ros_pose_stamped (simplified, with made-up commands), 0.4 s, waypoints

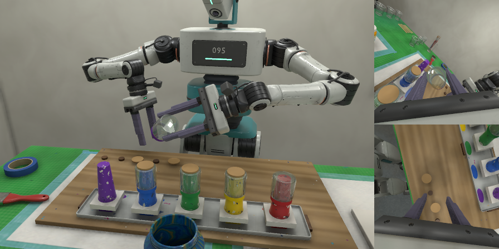R 338 -219 125, 7 20 -98, 96 -28 1, 63. L 537 -88 265, 17 -92 -35, -55 -39 74, 57. Base. Camera 1232 147 562, -90 -22 -37, -24 97 0
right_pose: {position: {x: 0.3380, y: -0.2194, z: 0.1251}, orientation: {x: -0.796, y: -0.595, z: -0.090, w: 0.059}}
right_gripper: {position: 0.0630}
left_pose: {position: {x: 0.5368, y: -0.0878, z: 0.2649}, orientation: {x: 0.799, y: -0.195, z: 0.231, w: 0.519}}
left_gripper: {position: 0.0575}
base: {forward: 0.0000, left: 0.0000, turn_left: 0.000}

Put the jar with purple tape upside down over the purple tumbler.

right_pose: {position: {x: 0.3301, y: -0.2706, z: 0.0700}, orientation: {x: -0.793, y: -0.609, z: -0.007, w: 0.006}}
left_pose: {position: {x: 0.5746, y: -0.1688, z: 0.2529}, orientation: {x: 0.820, y: -0.342, z: 0.288, w: 0.358}}
left_gripper: {position: 0.0496}
base: {forward: -0.0001, left: 0.0000, turn_left: 0.000}
